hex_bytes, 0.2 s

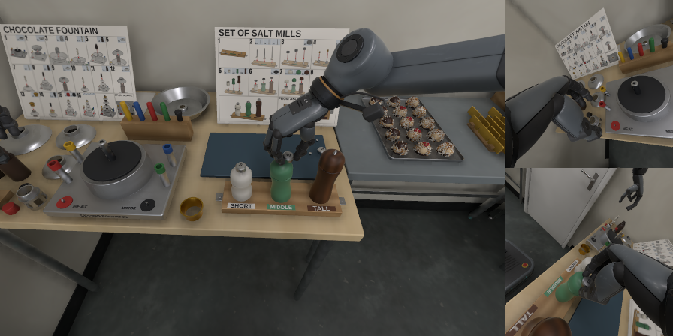R 75 367 357, 1 100 0, -99 1 -13, 18, tips 17 26 124, 25 61 125, 6 61 124, -13 42 60. L -445 288 315, -1 100 0, 46 0 -89, 56, tips 17 -10 124, 27 -83 125, 6 -83 124, -13 -40 66. Base. Head 0 49. Camera 1394, 0 75 66, 100 0 0

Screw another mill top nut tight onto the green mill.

80980D7FF807802C36F867FB8137F98008008008008008008008008008008008008008008006B5800800800800800800800800800800800800800800800800800
